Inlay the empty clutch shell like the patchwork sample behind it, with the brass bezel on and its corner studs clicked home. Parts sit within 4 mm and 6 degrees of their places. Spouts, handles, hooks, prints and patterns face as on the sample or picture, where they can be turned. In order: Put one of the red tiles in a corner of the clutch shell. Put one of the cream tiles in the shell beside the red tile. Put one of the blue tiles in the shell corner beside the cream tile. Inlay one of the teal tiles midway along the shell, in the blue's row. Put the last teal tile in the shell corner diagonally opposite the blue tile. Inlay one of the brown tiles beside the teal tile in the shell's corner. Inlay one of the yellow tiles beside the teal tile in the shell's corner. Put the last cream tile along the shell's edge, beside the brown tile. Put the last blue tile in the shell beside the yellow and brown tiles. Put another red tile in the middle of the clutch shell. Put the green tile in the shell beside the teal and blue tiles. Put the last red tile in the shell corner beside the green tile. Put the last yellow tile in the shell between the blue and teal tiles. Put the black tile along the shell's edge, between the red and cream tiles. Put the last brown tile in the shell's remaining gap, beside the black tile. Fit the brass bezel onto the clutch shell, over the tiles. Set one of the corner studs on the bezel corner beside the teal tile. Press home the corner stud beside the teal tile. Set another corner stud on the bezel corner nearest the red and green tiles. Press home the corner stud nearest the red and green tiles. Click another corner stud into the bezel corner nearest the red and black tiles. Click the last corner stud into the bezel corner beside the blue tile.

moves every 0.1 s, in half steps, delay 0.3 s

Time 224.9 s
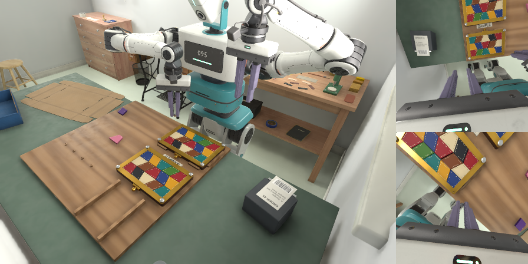C538 R479635452500600501400500505013e414570494 L536586406500600500421500562029e602553409

R504514496
hold
hold
hold
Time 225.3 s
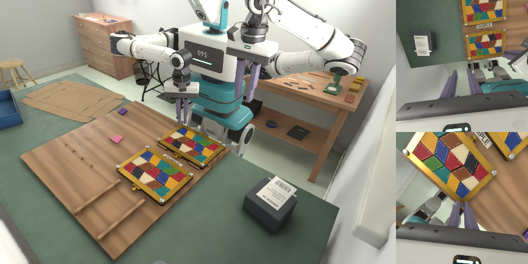C538 R485638445500600500400500505013e422572486 L536586406500600500421500562029e602553409

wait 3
R499502499
R497504500
R497506500
R499508499
R500510500
